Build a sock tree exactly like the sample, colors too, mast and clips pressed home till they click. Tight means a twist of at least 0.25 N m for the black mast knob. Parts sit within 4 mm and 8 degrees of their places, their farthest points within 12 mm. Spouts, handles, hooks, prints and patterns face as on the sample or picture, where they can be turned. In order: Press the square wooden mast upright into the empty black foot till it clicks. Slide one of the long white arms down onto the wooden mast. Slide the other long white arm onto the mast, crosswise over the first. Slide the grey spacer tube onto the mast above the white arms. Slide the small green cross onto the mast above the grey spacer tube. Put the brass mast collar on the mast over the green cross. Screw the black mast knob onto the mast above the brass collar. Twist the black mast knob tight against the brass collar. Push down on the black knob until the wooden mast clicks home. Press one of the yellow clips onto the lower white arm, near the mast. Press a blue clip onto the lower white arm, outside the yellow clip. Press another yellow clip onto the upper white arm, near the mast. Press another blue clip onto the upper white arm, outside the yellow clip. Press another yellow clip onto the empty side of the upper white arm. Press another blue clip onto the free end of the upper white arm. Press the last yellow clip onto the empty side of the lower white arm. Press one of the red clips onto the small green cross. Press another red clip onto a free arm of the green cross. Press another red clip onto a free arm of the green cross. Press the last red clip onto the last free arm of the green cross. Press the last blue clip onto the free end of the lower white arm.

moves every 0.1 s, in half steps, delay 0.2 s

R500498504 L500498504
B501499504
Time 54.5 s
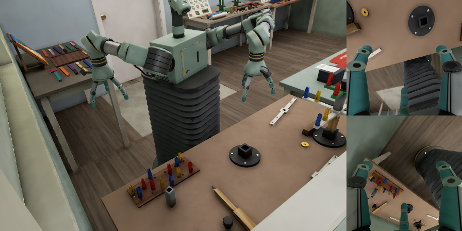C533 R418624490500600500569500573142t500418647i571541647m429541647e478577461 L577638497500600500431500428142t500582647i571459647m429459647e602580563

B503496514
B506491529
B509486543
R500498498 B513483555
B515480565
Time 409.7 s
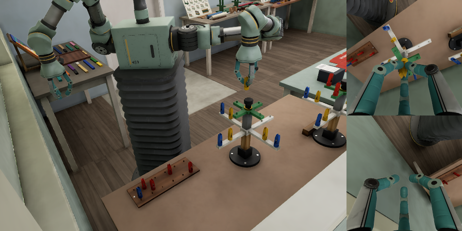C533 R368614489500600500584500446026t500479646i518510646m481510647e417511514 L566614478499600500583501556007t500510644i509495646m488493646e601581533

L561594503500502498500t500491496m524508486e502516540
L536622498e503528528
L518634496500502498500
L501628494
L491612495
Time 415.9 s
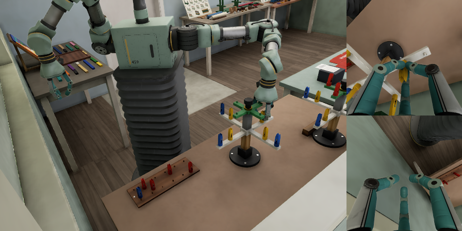C533 R368615489500600500584500446026t500479646i518510646m481510647e417511513 L583660478494600497585507552005t500510644i509499644m488497644e602588547

L498490502500500500500
hold
Li478508486m520509487
hold
Lt500491495i483506490m516507491
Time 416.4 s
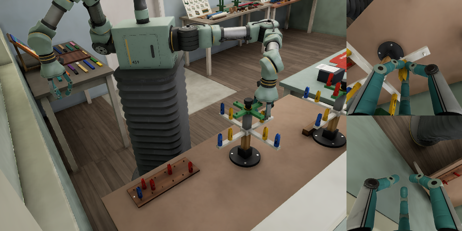C533 R368614489500600500584500446026t500479646i518510646m481510647e417511514 L583660478494600497585507552005t500510644i510498645m488496645e602588547

L498492502t500497498i494502497m506502497
Lt500501500i501500500m499500500
L498490502t500502500i502499500m498499500
L498488502t500503500i502498500m498498500
L501474506t500504500i503498500m497498500
L505456508t500512501i512490500m491493500
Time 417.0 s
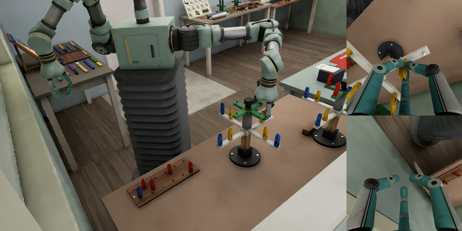C533 R368614489500600500584500446026t500479646i518510646m481510647e417511513 L583659478494600497585507552010t500512645i512498646m486496646e602588547

L509418511500504500500t500511502i511491501m492493501
L510384513500510500500t500509501i508492501
L504362516498534500500t500504501m497496501e499480510
L496360517496558498500t500502500
L482372516496572498500
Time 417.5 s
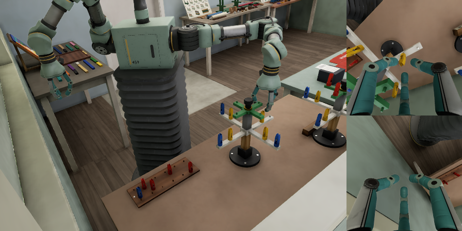C533 R368614488500600500584500446026t500479646i518510646m481510647e417511513 L585644479494600497587507549035t500525646i523488646m478488646e602585550

L467390514498572496500t500501500
L449416512498564496500i500499500
L433444510498558496500
L414476508498558496500
L398504505498564496500
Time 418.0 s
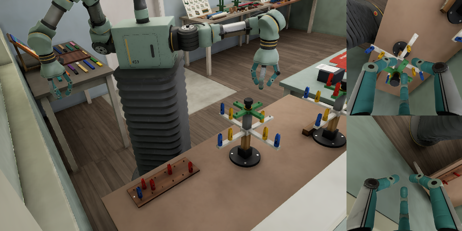C533 R368614489500600500584500446026t500479646i518510646m481510647e417511513 L579620481495600497600505503037t500527646i523487647m477487647e602579549

L382532503500576496500
L371552500500586496500
L365564495500592496500
L364570489498592496500
L363570483498592498500
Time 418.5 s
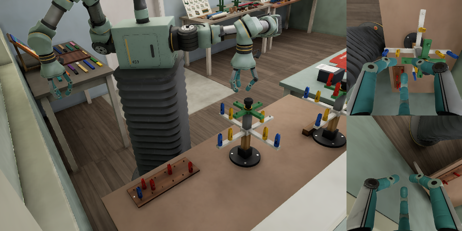C533 R368614489500600500584500446026t500479646i518510646m481510647e417511513 L553626481497600498583501445037t500527646i523486647m477487647e601581533

L365570477500594498500
L368568469500594498500e432548339
L369570462500594498500
L372568452500592498500
L373568448500594498500
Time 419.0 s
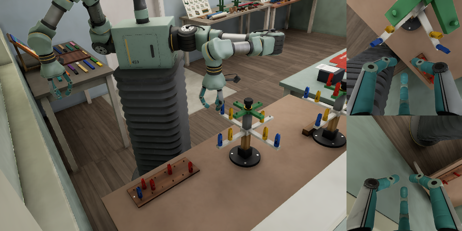C533 R368614488500600500584500446026t500479646i518510646m481510647e417511513 L527640476499600500534500406037t500527646i523486647m477487647e594588506

L379570441500594498500
L382572437498594500500
L384572433498594500500
L385574430498594500500
L390578432498594500500
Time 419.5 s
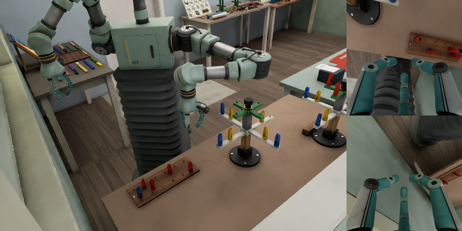C533 R368614488500600500584500446026t500479646i518510646m481510647e417511514 L501656462500600501466501406037t500527646i523486647m477487647e572598478

L398582435498592502500
L416582447498582502500
L435578461498568502500
L461564478498544500500
L483546490
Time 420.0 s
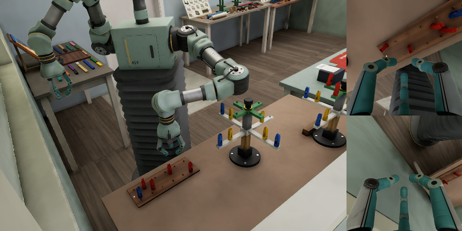C533 R368615488500600500584500446026t500479646i518510646m481510647e417511514 L480674448500600500415501448037t500527646i523486647m477487647e549604463

L496526498
hold
hold
hold
hold
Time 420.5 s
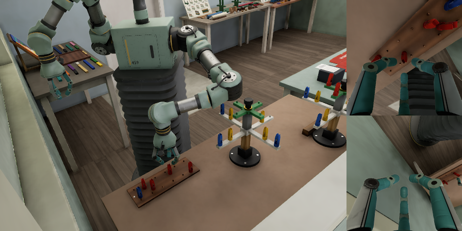C533 R368614489500600500584500446026t500479646i518510646m481510647e417511514 L476682446500600500408500460037t500527646i523486647m477487647e543609462

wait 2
L500516502500496500500t500496500i496503500m504503500
L500536502500490500500
L500552502t500495500i496503500m504503500
L500550502t500496500i496502500m505502500
L500540502t500496500i496502500m505502500
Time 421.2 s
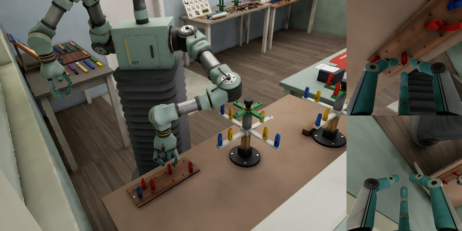C533 R368614489500600500584500446026t500479646i518510646m481510647e417511514 L476686446500600500409500458030t500523646i520489647m480489647e543610462

L500528502t500496500i495502500m505502500
Lt500496500i495503500m505503500
L500504502t500496500i495503500m505503500
Lt500496500i495503500m505503500
Lt500496500i495503500m505503500
